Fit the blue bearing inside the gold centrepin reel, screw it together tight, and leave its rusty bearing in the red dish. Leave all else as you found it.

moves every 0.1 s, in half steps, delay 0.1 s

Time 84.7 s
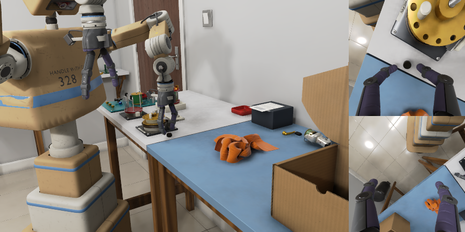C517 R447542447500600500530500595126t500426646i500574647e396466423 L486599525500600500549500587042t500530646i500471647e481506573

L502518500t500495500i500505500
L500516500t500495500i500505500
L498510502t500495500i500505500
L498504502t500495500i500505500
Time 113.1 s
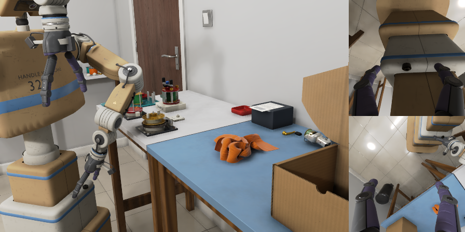C517 R429542434500600500530500595126t500426646i500574647e378466410 L403651517455588513470499405122t500570645i500432647e452554546

Li500512500
Lt500489501i500511500
Li500512500
Lt500492501i500512500
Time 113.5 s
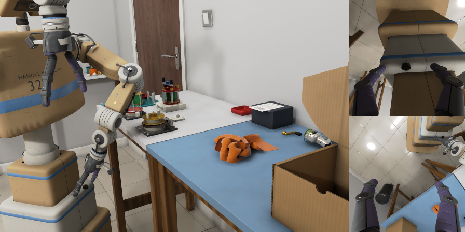C517 R429542434500600500530500595126t500426646i500574647e378466410 L403651517455588513470499405098t500561646i500446647e452554546

Lt500491500i500512500
Lt500490500i500512500
Lt500489500i500512500
Lt500489500i500512500
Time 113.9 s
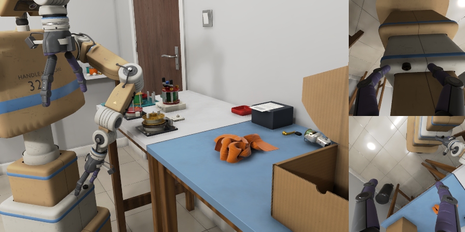C517 R429542434500600500530500595126t500426646i500574647e378466410 L403650517455588513470499405082t500554646i500455647e452553546

Lt500489501i500512500
Lt500489501i500512500
Lt500490500
Lt500490500i500512500
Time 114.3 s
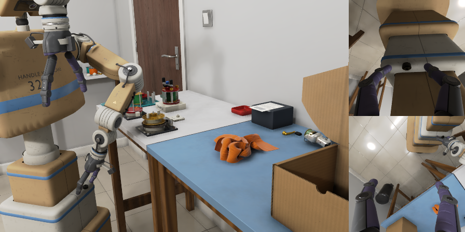C517 R429542434500600500530500595126t500426646i500574647e378466410 L403650517455588514470500405071t500546646i500458647e452553546

Lt500489500
Lt500488500
Lt500488499i500512499
Lt500488499
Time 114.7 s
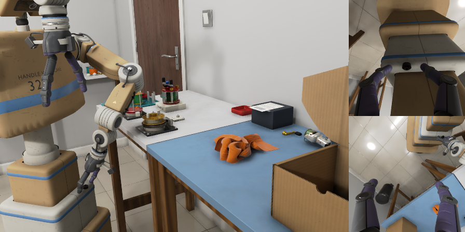C517 R429542434500600500530500595126t500426646i500574647e378466410 L403650517455588514470500405062t500537646i500459647e452553546

Lt500489500
Lt500495500i500512499
Lt500495500i500503500
Lt500496499i500504499
Lt500489497i500516497
Lt500495500i500511500
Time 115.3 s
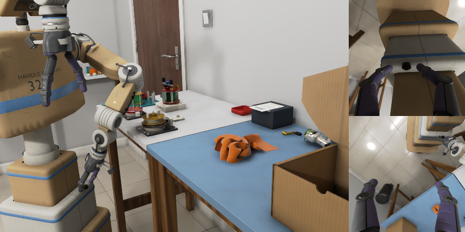C517 R429542434500600500530500595126t500426646i500574647e378466410 L403650517455588514470500405053t500530646i500460647e452553546

Li500512500
Li500512500
Li500512500
Li500512500
hold
Li500513499
hold
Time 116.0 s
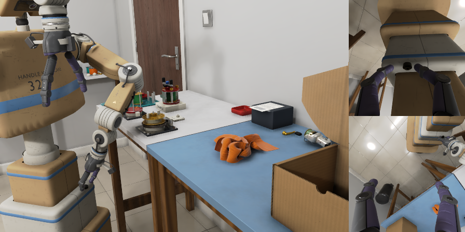C517 R429542434500600500530500595126t500426646i500574647e378466410 L404650518456588515470501405045t500524646i500462647e452553545

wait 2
Lt500496499i500508498
Lt500487496i500522495
Lt500501500i500511499
Lt500504501i500512500
Lt500503501i500507500
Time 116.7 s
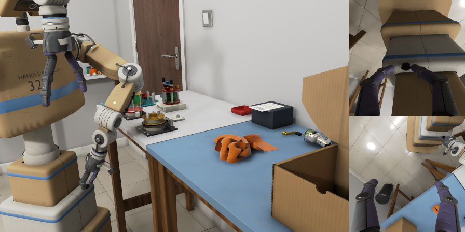C517 R429542434500600500530500595126t500426646i500574647e378466410 L404650518456588515470501405038t500519644i500464646e452553545

Lt500491497i500521495
Lt500504501i500511500
Lt500498500i500512498
Lt500492497i500525494
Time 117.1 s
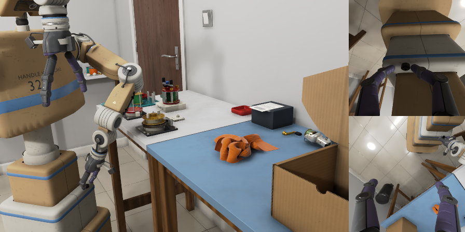C517 R429542434500600500530500595126t500426646i500574647e378466410 L404650518456588515470502405036t500519644i500466646e452553545

Lt500505501i500510500
Lt500499500i500513498
Lt500511504i500498503
Lt500511503i500497503
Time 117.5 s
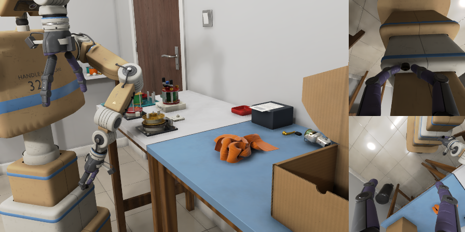C517 R429542434500600500530500595126t500426646i500574647e378466410 L403651517456588514470500405022t500516644i500478644e452553545

Lt500513503
Lt500511503
Lt500509502i500496502
Li500496502
Li500495502
